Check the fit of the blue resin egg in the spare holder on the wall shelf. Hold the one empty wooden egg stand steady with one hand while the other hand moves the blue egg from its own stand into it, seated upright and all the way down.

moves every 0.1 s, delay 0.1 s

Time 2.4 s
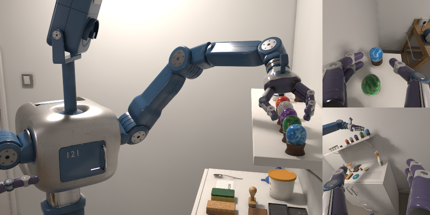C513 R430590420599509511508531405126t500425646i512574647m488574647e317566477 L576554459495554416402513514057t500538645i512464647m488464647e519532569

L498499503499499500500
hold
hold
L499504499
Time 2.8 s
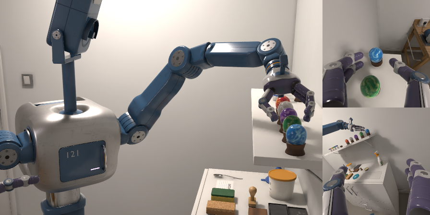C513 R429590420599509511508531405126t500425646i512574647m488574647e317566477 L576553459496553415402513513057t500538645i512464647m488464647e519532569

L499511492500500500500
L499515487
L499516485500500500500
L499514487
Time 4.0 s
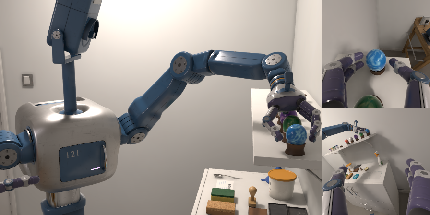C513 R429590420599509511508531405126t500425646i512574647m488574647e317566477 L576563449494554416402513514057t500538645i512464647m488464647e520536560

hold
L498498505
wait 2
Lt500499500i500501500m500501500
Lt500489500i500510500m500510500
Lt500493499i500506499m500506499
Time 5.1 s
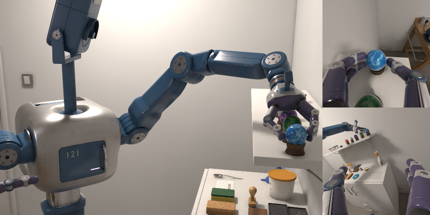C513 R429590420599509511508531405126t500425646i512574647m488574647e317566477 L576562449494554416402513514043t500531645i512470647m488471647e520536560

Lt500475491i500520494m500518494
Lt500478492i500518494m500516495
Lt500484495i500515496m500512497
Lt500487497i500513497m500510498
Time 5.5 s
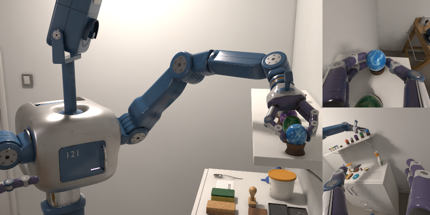C513 R429590420599509511508531405126t500425646i512574647m488574647e317566477 L576562449494554416402513514036t500527645i512472646m488474646e520536560

Li500512497
hold
Lt500487497i500511498m500509498
Rt500502500i500498500m500498500 Lt500488497m500508498
R495496505501500502500t500512500i500488500m500488500 L498494504t500489497i500510498
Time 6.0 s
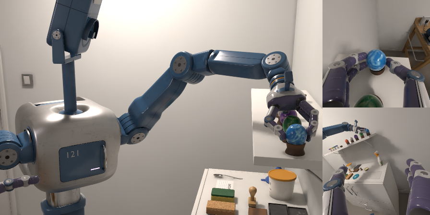C513 R429590420599509511508531405126t500425646i512574647m488574647e317566477 L576562449494554416402513514037t500528645i512472646m488474646e520536560

R500490504502500504500 L497487504500500500500m500507499
R505485503502501505500t500511499i500489499m500489499 L489484502500501500500t500490497i500509498
R509482503502502506500t500507499i500490499m500490499 L478484499500503500500
R511479503502503508500t500506500i500489500m500489500 L465486496500505500500t500489497i500510498m500508498
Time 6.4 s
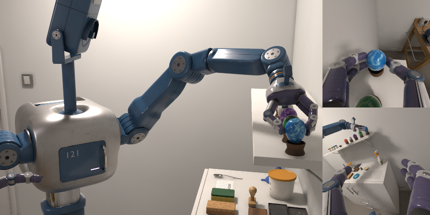C513 R433586419598514511506533406105t500438646i512560647m488560647e324553478 L573557449493554416402513516037t500528645i512472647m488474647e517534560

R514476502502504509500t500506500i500488500m500488500 L455489493500506500500t500487496i500511497
R517473501501504509500t500506500i500487500m500487500 L450493491499507500500m500509497
R519472501501504510500t500507500i500488500m500488500 L449495491499508501500
R520471501502504510500t500508500i500488500m500488500 L448496490500508501500
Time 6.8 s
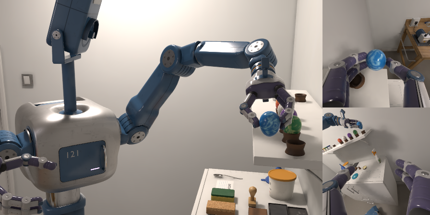C513 R441576419596528507496535406084t500445646i512546647m488546646e339535484 L554553444485554417404513525037t500528645i512472647m488474646e507528560

R519472500502504509500t500509500i500495500m500495500 L449495490500507500500t500487496i500512497m500509498
R518471499501505508500t500509500i500495500m500495500 L447494490500507500500t500486496
R517470499501505508500t500509500 L446494490500507500500
R517470500502505508500t500504500i500499500m500499500 L446493490499507500500
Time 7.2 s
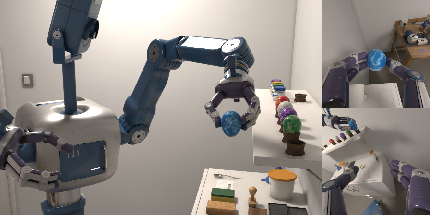C513 R451564418591541502485536408066t500455646i512538647m488538647e356525491 L531552439477554419407513535037t500528645i512472647m488474646e495523558

R519471502502505508500t500506499i500493499m500493499 L448494491499507501500
R520471504501506508500t500504500i500499500m500499500 L452495492500507501500
R521472507501506509500t500510499i500493499m500493499 L456495492500506500500
R522474510500506510500t500502500i500502500m500502500 L461495494499506500500
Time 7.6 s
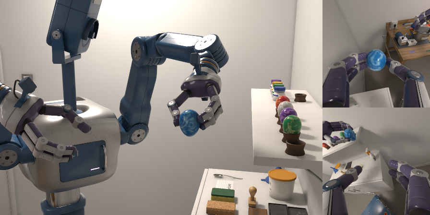C513 R459554417586552497475536410056t500461645i512534646m488534646e367521496 L512550435470554421410513543037t500528645i512472647m488474646e485521556

R522476513500506510500 L467496496499505501500
R522477516500505510500i500504501m500504501 L474497497500504501500
R524479519500505511500 L479498498500503500500
R524482520500506511500 L486498500
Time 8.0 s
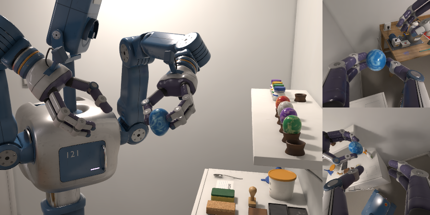C513 R469543422575565490462531413055t500463645i512535646m488535646e382518502 L498549432465554423413513548037t500528645i512472647m488474646e477521553

R524484520500506511500
R524486520500505510500
R524493519500504509500 L499500502
R521502513500503507500
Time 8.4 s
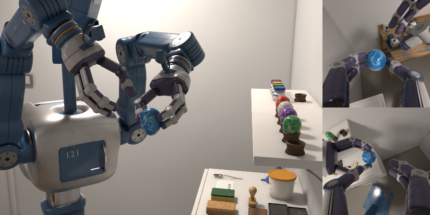C513 R480536429562577484449524417057t500463645i512537647m488537647e397521504 L495548431464553424414513549037t500528645i512472647m488474646e475521552

R516512505500501503500
R512517501500500501500
R509517500
R507515501
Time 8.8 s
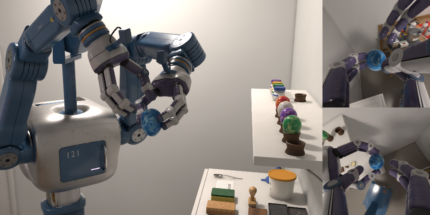C513 R489541431555582483445520419057t500463645i512537647m488537647e406525503 L495548431464553424414513550037t500528645i512472647m488474646e475521552

R506513502
R504510502
R503509502 L498499503
R501505502
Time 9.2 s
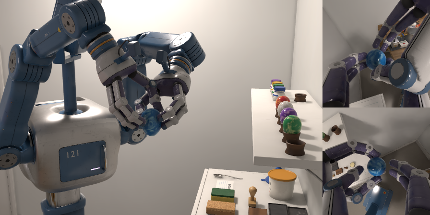C513 R492546430555582483445520419057t500463645i512537647m488537647e408525503 L495548431464553424414513550037t500528645i512472647m488474646e475521552

hold
hold
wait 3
R497500505
hold
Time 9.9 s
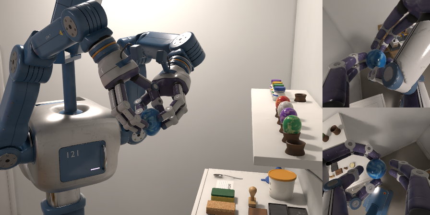C513 R493547430555581483445520419057t500463645i512537647m488537647e408526503 L495548431464553424414513550037t500528645i512472647m488474646e475521552

hold
Rt500502501i500497500m500497500
Rt500507501i500492500m500492500
Rt500508499i500494499m500494499
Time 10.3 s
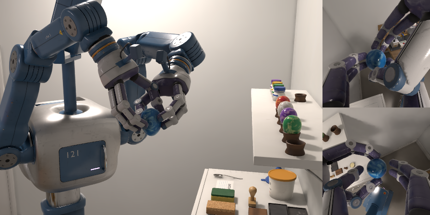C513 R493547430556581483445520419053t500465646i512535647m488535647e408526503 L495548431464553424414513550037t500528645i512472647m488474646e475521552

Rt500505500i500495500m500495500
Rt500505500i500495500m500495500
Ri500495500m500495500
Rt500505499
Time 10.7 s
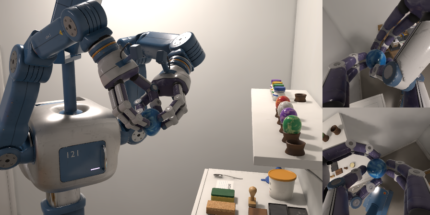C513 R493547430556581483445520419041t500471646i512529647m488529647e408526503 L495548431464553424414513550037t500528645i512472647m488474646e475521552

Rt500514495i500490497m500489497
Rt500523492i500484495m500483495
Rt500520493i500485495m500484495
Rt500519494i500486496
Rt500518494m500485496
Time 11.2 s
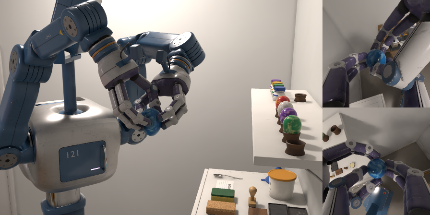C513 R493547430555581483445520419037t500473645i512527646m488527646e408526503 L495548431464553424414513550037t500528645i512472647m488474646e475521552

Rt500517495i500487497m500486497
Rt500516495i500488497m500487497 Lt500488497i500510498m500508499
Lt500494498i500505499m500503499
Lt500501500i500499500m500499500
Rt500515495 Lt500503500i500497500m500497500
Lt500504500i500496500m500496500
Lt500508500i500492500m500491500
Li500494500
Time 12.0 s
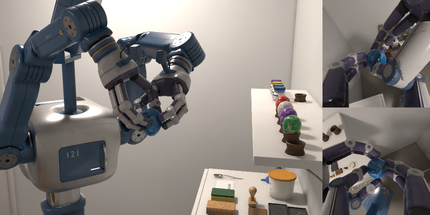C513 R493547430555581483445520419037t500473645i512527646m488528646e408526503 L495548431464553424414513550046t500532645i512468647m488470647e475521552

hold
Lm500498500
hold
hold
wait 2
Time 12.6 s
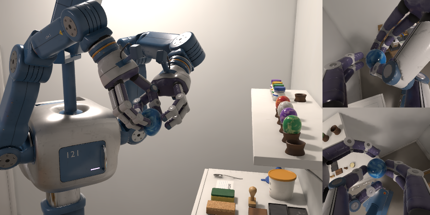C513 R493547430556581483445520419037t500473645i512527646m488528646e408526503 L495548431464553424414513550056t500537645i512464647m488464646e475521552

L500496507
L503492514
L509489522501499500500
L515487529503498500500
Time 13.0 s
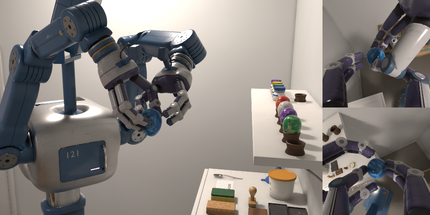C513 R493547430556581483445520419037t500473645i512527646m488528646e408526503 L497546436464554424414512549056t500537645i512464647m488464646e476520556

L522492534507495501500
L529500536511492501500
L533505537514489501500
L533508535514488501500
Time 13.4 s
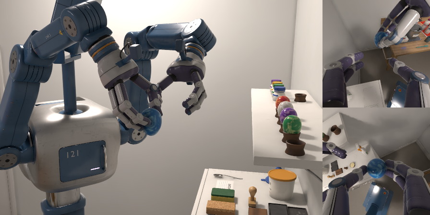C513 R493547430556581483445520419037t500473645i512527646m488528646e408526503 L510545450471564428409504540056t500537645i512464647m488464646e482517566

L532510534515488501500
L533510533515487501500
L534509533514487501500
L534508533513486501500
